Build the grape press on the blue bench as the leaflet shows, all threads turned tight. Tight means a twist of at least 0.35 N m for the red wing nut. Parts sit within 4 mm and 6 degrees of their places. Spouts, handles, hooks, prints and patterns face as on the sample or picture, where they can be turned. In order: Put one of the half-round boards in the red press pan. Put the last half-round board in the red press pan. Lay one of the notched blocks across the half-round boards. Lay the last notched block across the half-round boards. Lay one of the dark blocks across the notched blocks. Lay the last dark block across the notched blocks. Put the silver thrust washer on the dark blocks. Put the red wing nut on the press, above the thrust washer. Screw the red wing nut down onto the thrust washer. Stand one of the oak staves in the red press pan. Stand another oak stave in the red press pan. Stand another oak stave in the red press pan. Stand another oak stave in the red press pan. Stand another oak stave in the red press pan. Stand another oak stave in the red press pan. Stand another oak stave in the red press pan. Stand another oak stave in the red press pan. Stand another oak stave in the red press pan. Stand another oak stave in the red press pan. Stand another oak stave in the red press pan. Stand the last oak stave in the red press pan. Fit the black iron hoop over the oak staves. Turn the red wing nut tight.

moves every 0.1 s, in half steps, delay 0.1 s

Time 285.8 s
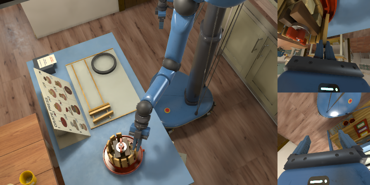C559 R535863607500600500492500400094e614793601 L489848373480577439595500469010e539809478

L496530502
L500528500
L502520501
L502514501
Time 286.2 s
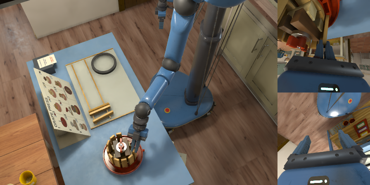C559 R535863607500600500492500400094e614793601 L487854374480577439595500469010e539809479

hold
L500502500
hold
hold
L500500500500500500510
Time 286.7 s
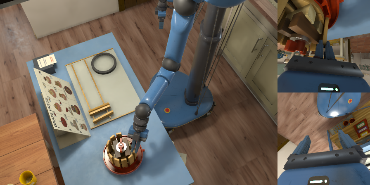C559 R535863607500600500492500400094e614793601 L487856374480577439595500469010e539809479

L500500500500500500507
hold
hold
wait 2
L500498500
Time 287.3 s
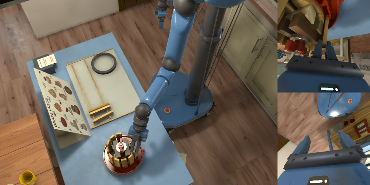C559 R535863607500600500492500400094e614793601 L487856374480577439595500469017e539809479

L500492500
L500482500
L503462500
L500446506500502500504
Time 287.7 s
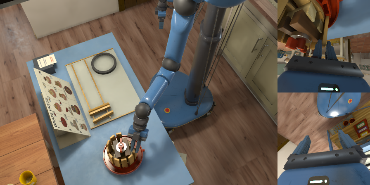C559 R535863607500600500492500400094e614793601 L488853374480577439595500469017e539809479

L491456545501508498500
L479478587505516497500
L470506611509528492500
L463528618511538491500
